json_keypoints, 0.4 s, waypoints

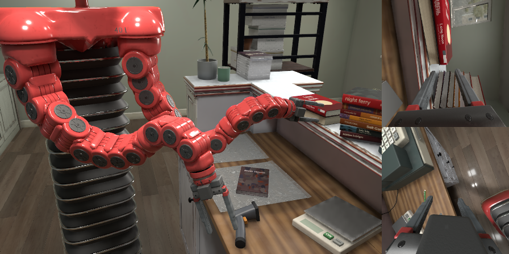R 591 217 210, 34 18 -92, -62 -70 -37, 64. L 369 777 385, 9 97 -22, 2 22 98, 49. Camera 1202 -182 778, -83 42 -36, 45 89 0
{"right": {"points": [549.8, 195.0, 320.5, 617.1, 246.3, 225.6, 565.2, 187.7, 194.4]}, "left": {"points": [358.6, 660.1, 410.8, 370.3, 784.2, 418.3, 368.7, 769.2, 351.0]}}

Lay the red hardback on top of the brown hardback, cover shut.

{"right": {"points": [549.6, 195.3, 320.5, 616.9, 246.5, 225.5, 565.0, 187.9, 194.4]}, "left": {"points": [377.7, 664.2, 426.5, 383.9, 788.4, 437.3, 383.1, 775.2, 369.6]}}
